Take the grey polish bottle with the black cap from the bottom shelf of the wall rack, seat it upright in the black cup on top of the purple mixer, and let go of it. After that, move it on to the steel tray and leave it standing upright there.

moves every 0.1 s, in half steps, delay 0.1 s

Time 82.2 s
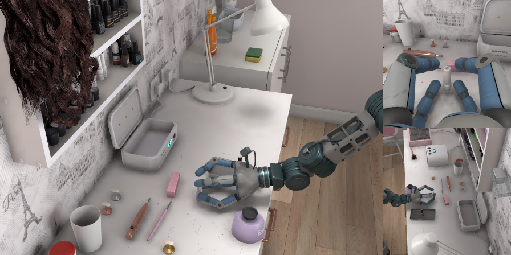C533 R507700486402519505517569570043t500468657i531500657m500531657r469500657e625640485

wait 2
R500502500t500504500i495500500m500496500r504500500
R502504501
Rt500504500m500496500r504500500
Rt500504500i495500500m500496500r504500500
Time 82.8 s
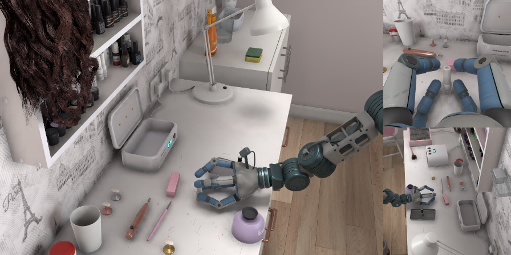C533 R507701487402519505517569570037t500472657i527500657m500528657r472500657e625640485

Rt500504500i495500500m500496500r504500500
Rt500504500i495500500m500496500r504500500
Rt500505500i495500500m500496500r504500500
Rt500504500i495500500m500496500r504500500
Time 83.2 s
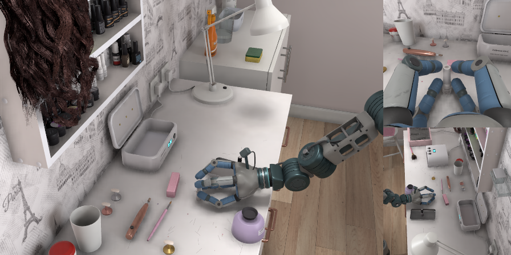C533 R508701487402519505517569570028t500476657i522500657m500524657r476500657e625640485

Rt500505500i495500500m500496500r504500500
Rt500499500i500500499m500496500r505500500
Rt500501500i498500499m500499500r501500500
Rt500504498i493500497m500495498r505500498
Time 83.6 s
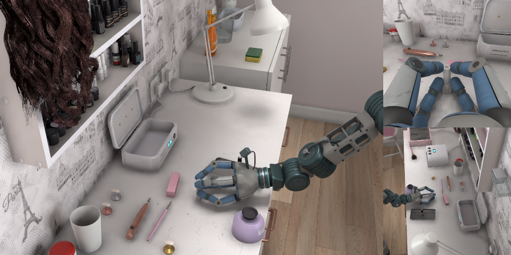C533 R508701487402519505517569570024t500478658i521500658m500521658r479500658e625640485

Rt500508496i488500495m500492495r509500495
Rt500507497m500491496
Ri490500496m500492496
R500500500
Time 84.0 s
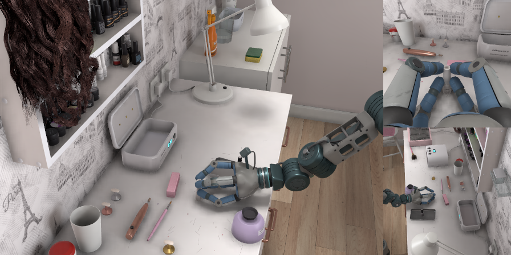C533 R508701487402519505517569570020t500480657i519500657m500519657r480500657e625640485

R500492500
R500482500
R500464500
R500448500
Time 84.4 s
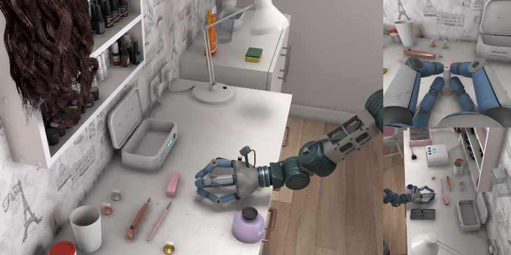C533 R508698487402519505517569570020t500480657i519500657m500519657r480500657e626637485

R498428499
R496414501
R488406505
R485408510500502500500e516452502
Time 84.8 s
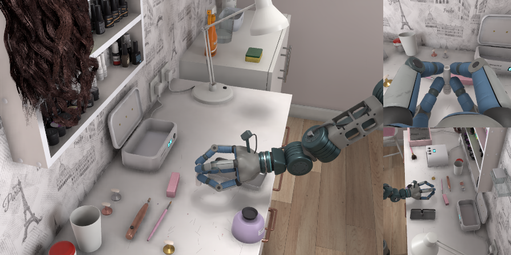C533 R507682487402519505517569570020t500480657i519500657m500519657r480500657e629624485

R478410513500506500500
R474410513500508500500
R468412518500510500500
R465416522500512500500
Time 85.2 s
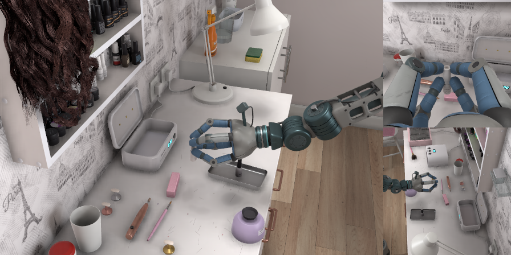C533 R502662490402519509520569569020t500480657i519500657m500519657r480500657e629616485

R461418522500512500500
R458420524500514500500
R455422527500514500500
R453424527500512500500
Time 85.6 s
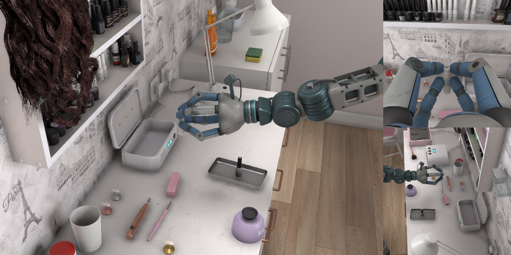C533 R493644495404519518526569567020t500480657i519500657m500519657r480500657e623611486

R449426528500512500500
R447428527500512500500
R441434527500508500500
R436442530500506500500
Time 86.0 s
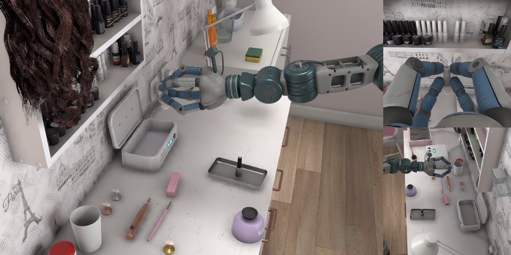C533 R481628501406519526532569564020t500480657i519500657m500519657r480500657e612609487

R434456530
R435468524
R447484519
R463496513
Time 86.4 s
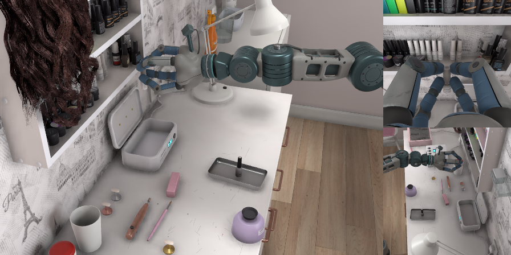C533 R467619507406520528534569564020t500480657i519500657m500519657r480500657e598609488

R484500506
R496500501
hold
hold
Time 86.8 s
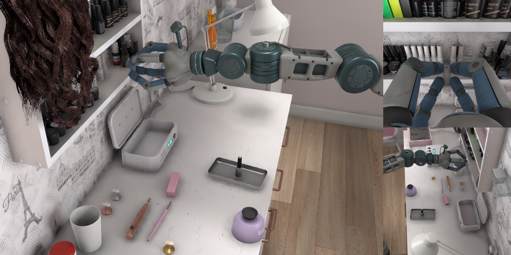C533 R464619508406520528534569564020t500480657i519500657m500519657r480500657e596610488

R484500506
R468500512i490499496m501493497r507499497
R457504513
R455502513
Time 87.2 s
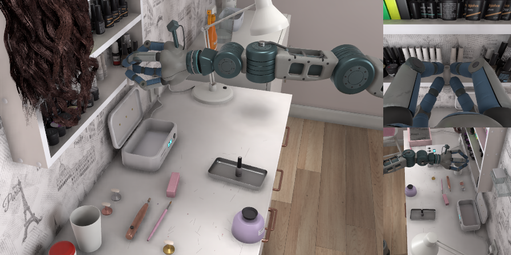C533 R459620510406520528534569564020t500480657i519500658m500519657r480500657e590612488

R456498515501500502500i490499495m501493497r507499497
R456500515i490499495m501493497r507499497
R463502513i490499495m501493497r507499497
R473500509i490499495m501493497r507499497
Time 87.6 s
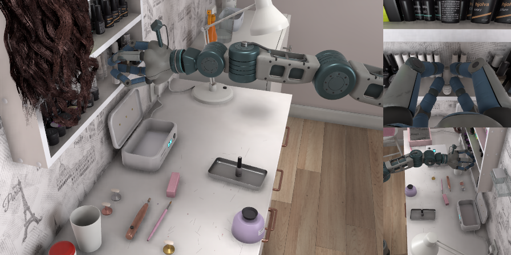C533 R449620513406519528533569564020t500480657i519500657m500519657r480500657e580615486

R479500509i490499496m501493497r507499497
R481500507i490499496m501493497r507499497
R489500503i490499496m501493497r507499497
Ri490499495m501493497r507499497
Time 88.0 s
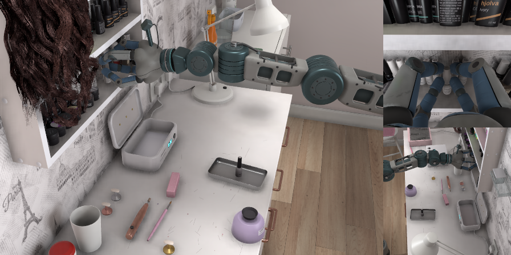C533 R444620514406519528533569564020t500480657i519500658m500519657r480500657e576617484

R501498502i490499495m501493497r507499497
Ri490499495m501493497r507499497
Ri490499495m501493497r507499497
Ri490499495m501493497r507499497
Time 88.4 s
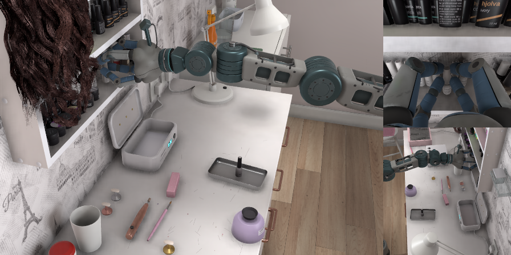C533 R444620514406519528533569564020t500480657i519500657m500519657r480500657e576617484

Ri490499496m501493497r507499497
Ri490499496m501493497r507499497
R501504498i490499496m501493497r507499497
R502506499i490499495m501493497r507499497
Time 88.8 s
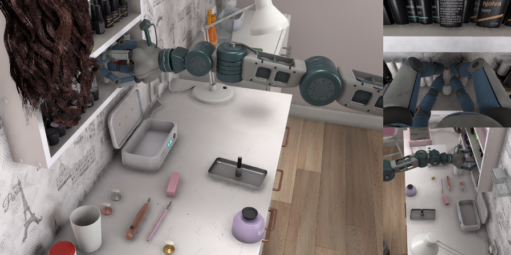C533 R444620514406519528533569564020t500480657i519500658m500519657r480500657e576617484

R502508501i490499495m501493497r507499497
R502506501i490499495m501493497r507499497
R501506498i490499495m501493497r507499497
Ri490499495m501493497r507499497
